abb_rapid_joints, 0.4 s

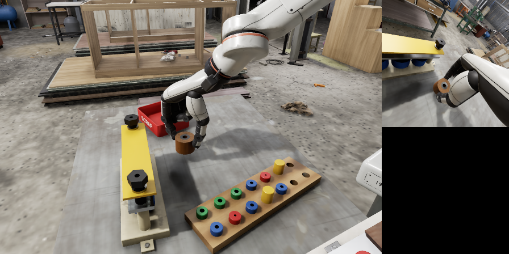R joints 37 16 111 -50 30 56, 522 -406 919, 0 0 -100, 40 -92 0, 29, tips 21 29 177, 21 96 178, 9 64 89, -14 60 80, -31 60 72. Torso joints 477. Base. Camera 815 68 1284, -48 -71 -52, -83 56 -1
MoveAbsJ [37.1,15.8,111.3,-50.2,29.7,56.4], vmax, fine, tool0;
g_MoveTo 28.9;
Set_thumb [20.9,29.5,176.6];
Set_index [21.2,95.9,177.9];
Set_middle [9.1,63.5,89.0];
Set_ring [-14.3,59.8,79.9];
Set_little [-31.1,59.5,72.3];
Set_torso [477.1];
Set_base [0.0,0.0,0.0];

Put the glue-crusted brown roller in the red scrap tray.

MoveAbsJ [41.7,16.9,107.2,-42.1,28.9,44.3], vmax, fine, tool0;
g_MoveTo 14.2;
Set_thumb [23.0,48.6,173.3];
Set_index [23.9,77.9,173.6];
Set_middle [9.1,63.3,89.0];
Set_ring [-14.3,61.2,79.1];
Set_little [-30.6,59.5,72.1];
Set_base [-0.2,0.0,0.0];
